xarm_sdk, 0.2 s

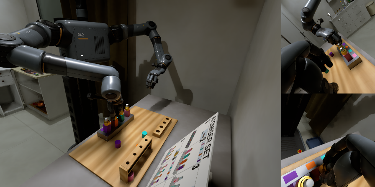R 444 -108 99, 0 -1 -100, -63 78 -1, 20, tips 16 28 123, 25 65 125, 6 65 124, -13 42 57. L 446 195 182, 5 -33 -94, -12 93 -34, 36, tips 17 -20 123, 26 -73 125, 6 -72 124, -13 -40 67. Camera 925 -482 493, -58 70 -40, 76 65 4
right.set_servo_cartesian([443.7, -108.5, 99.2, -179.6, -0.5, -140.9])
right.set_gripper_position(179)
right.move_thumb(16.3, 28.1, 123.3)
right.move_index(25.1, 64.8, 124.7)
right.move_middle(5.6, 64.8, 124.0)
right.move_ring(-13.5, 42.0, 57.1)
left.set_servo_cartesian([446.2, 194.6, 182.0, -160.3, 0.3, -172.7])
left.set_gripper_position(315)
left.move_thumb(16.9, -20.3, 123.2)
left.move_index(25.9, -72.7, 124.8)
left.move_middle(5.6, -72.2, 124.1)
left.move_ring(-13.1, -40.2, 66.5)

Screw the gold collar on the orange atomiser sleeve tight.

right.set_servo_cartesian([443.0, -108.9, 98.7, -179.7, 0.1, -166.1])
right.set_gripper_position(50)
right.move_thumb(17.6, 37.5, 120.9)
right.move_index(25.2, 59.4, 123.4)
right.move_middle(5.6, 61.6, 122.9)
right.move_ring(-13.2, 41.2, 57.6)
left.set_servo_cartesian([445.9, 194.6, 181.8, -160.3, 0.3, -172.7])
left.set_gripper_position(312)
left.move_thumb(17.0, -20.3, 123.2)
left.move_index(25.7, -72.6, 124.7)
left.move_middle(5.6, -71.5, 124.3)
left.move_ring(-13.2, -40.2, 66.6)
